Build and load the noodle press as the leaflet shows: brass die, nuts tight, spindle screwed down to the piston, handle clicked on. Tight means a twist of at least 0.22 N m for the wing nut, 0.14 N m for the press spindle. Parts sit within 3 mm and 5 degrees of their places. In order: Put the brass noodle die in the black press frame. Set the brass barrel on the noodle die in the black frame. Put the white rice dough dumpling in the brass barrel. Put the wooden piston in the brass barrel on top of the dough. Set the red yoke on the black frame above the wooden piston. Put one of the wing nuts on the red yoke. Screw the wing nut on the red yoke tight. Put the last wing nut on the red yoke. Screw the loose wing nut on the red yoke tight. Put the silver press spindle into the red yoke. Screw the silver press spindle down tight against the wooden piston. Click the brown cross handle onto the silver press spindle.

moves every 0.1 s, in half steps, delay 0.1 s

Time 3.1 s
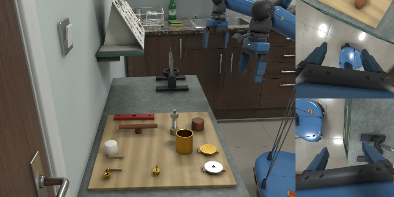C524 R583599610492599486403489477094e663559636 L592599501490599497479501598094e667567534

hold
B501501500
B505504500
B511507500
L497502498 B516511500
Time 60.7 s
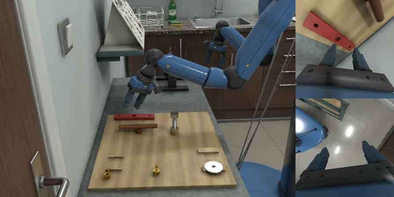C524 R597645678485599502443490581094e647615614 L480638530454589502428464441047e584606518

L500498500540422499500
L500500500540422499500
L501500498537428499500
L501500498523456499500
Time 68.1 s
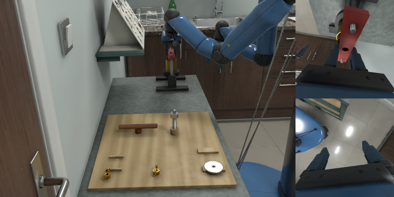C524 R597645678485599502443490581094e647615614 L530612636500589546400500501034e581592557

hold
L500500500500502500515
L500500500500502500510
hold
hold
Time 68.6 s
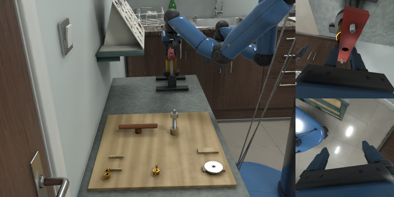C524 R597645678485599502443490581094e647615614 L530612636501589546400500502034e581591557

hold
hold
L501488498498498499500
L501468498
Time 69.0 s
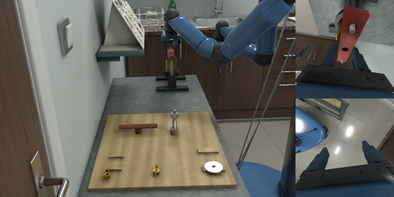C524 R597645678485599502443490581094e647615614 L530612636501589546400500502044e581592557

L499456497499490497500
L497458493498476492500
L494466484496468488500
L491476472496466488500
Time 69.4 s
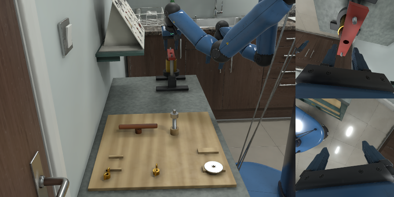C524 R597645678485599502443490581094e647615614 L530604635499590545400503492044e579589558

L487484462498464489500
L486492454500462490500
L483500447500464490500
L482508439501464488500
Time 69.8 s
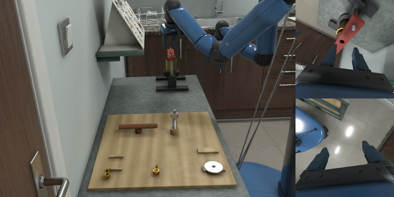C524 R597645678485599502443490581094e647615614 L527600627495590542407511465044e579591556

L479514432502464490500
L476518425501464491500
L477522418500464490500
L479528415501464488500
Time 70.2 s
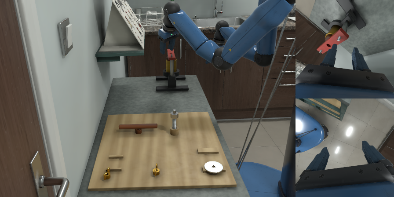C524 R597645678485599502443490581094e647615614 L523603612490590541421518441044e580596548

L478532412501464488503
L476534408500464490500
L476534405500464490500
L478536405500464490500
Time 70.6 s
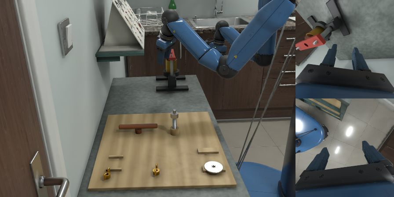C524 R597645678485599502443490581094e647615614 L517610593487591539442525422044e582601537

L480538403498464489495
L481536401498464489500
L482536400496464488500
L482536400496464488506
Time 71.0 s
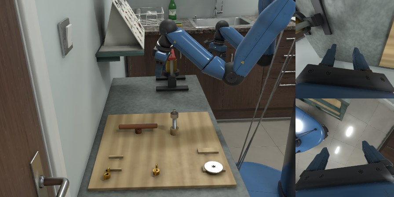C524 R597645678485599502443490581094e647615614 L513618571484593534468528410047e585605527

L485536399495464489500
L486534400495464489500
L486532400495464489500
L487530399495464489500
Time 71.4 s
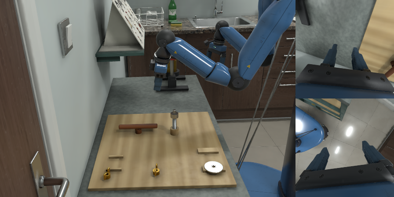C524 R597645678485599502443490581094e647615614 L509626549484595528496527404043e588607520

L489528400495464489500
L489526400495462489500
L491522401494462491500
L491518404496464492500
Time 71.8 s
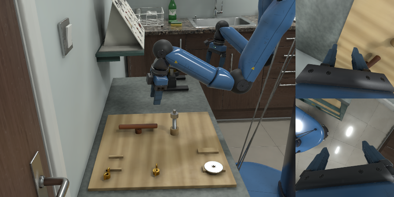C524 R597645678485599502443490581094e647615614 L506632527486597521526524406043e588608514

L493514405496464492500
L494512403496464492500
L496508404496464492500
L496504404496462492500
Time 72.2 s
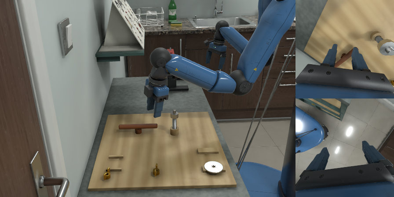C524 R597645678485599502443490581094e647615614 L504636506487598514552519417043e586607508

L497502406497462493500
L500502402497462493500
L499500400497464493500
L501500401496464492500
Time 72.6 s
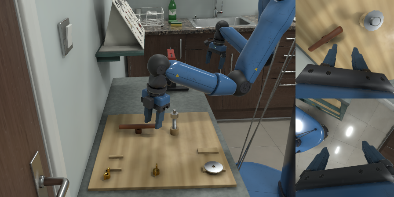C524 R597645678485599502443490581094e647615614 L503637484489599509575514435043e582604501

L500498398496462492500
L503498395497464493500
L505500391496464492500
L505500391496464492500
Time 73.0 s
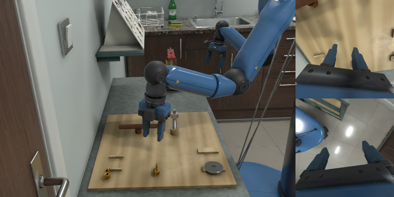C524 R597645678485599502443490581094e647615614 L503637462493600505590508458043e577599492

L505500401496468492500
L505500419496476492500
L504500445496484495500
L502500470497490498500
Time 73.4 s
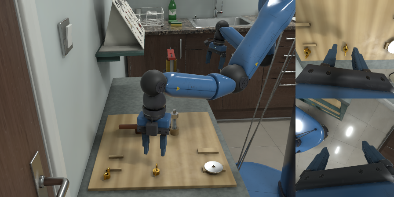C524 R597645678485599502443490581094e647615614 L504637440499600501598501480043e572592481

L499500487
hold
hold
hold
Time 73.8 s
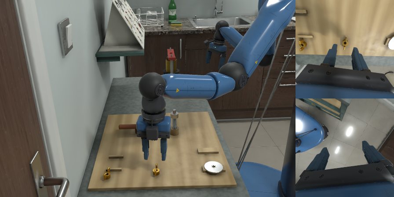C524 R597645678485599502443490581094e647615614 L505637436500600500599500485043e571590479

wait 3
L502500501
hold
L500500500
hold
L500502500
L500516500
L503534499500498500500
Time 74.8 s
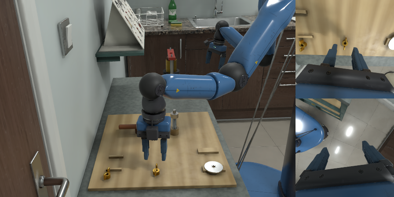C524 R597645678485599502443490581094e647615614 L505637436500600500599500485043e571590479

L503546499
L500550500
L500542500
L500530500
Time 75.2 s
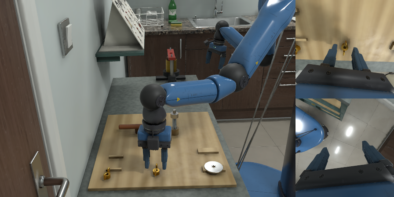C524 R597645678485599502443490581094e647615614 L505647436501600500599499485043e572591479

L500516500
hold
hold
L502498501500500500469
hold
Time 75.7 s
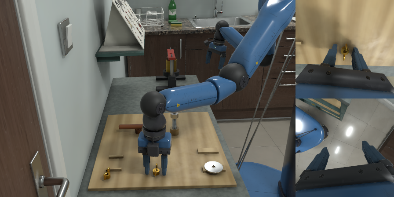C524 R597645678485599502443490581094e647615614 L505651436500600500599500485043e572591480

L500500500
hold
hold
hold
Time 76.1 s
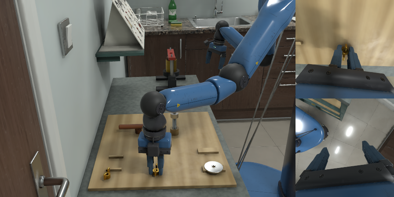C524 R597645678485599502443490581094e647615614 L505651436500600500599500485020e572591480

L500496500
L500478500
L500460500
L500448500
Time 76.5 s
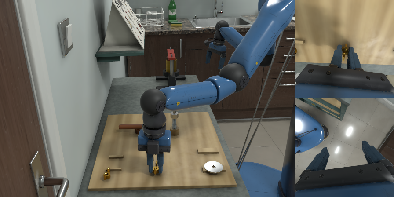C524 R597645678485599502443490581094e647615614 L505648436500600500599500485020e572591480

L500448500
L501466498
hold
hold
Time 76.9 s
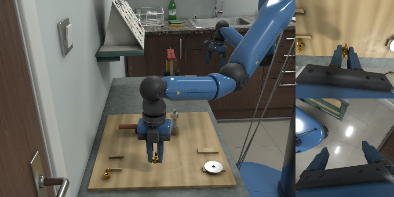C524 R597645678485599502443490581094e647615614 L505639436500600500599500485020e571590479

hold
L500488514501496506500
L499476533505492511500
L500478563504490512500
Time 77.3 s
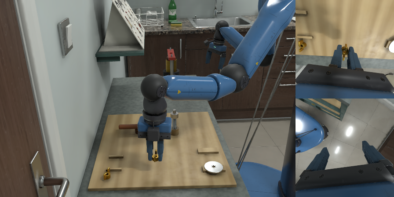C524 R597645678485599502443490581094e647615614 L505638438497600501599503487020e572591480

L501484590505488511500
L502490606503488509500
L503492612504490508500
L505496613505492506500
